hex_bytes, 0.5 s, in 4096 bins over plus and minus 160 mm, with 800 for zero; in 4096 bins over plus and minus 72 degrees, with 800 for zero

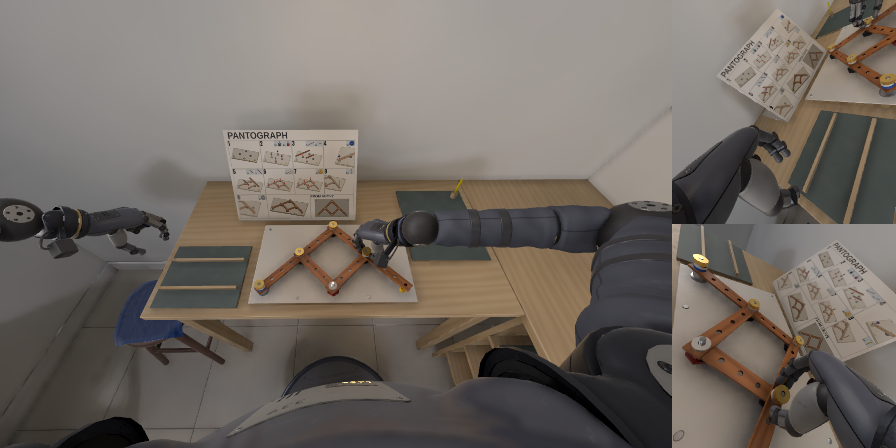R 91 570 333, 2 100 0, -72 1 70, 30, tips 15 24 124, 24 70 126, 7 69 125, -10 40 66, -21 39 60. L -475 489 311, 0 100 0, -56 0 -83, 41, tips 15 -19 124, 24 -75 125, 6 -75 125, -10 -40 65, -21 -39 59. Base. Head -9 53. Camera 640, 0 80 61, 100 0 0

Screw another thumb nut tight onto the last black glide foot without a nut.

7E87FD8047FF7F8493AE6800800800800800800800800800800800800800800800800800800800800800918800800800800800800800800800800800800800800800800800800800800
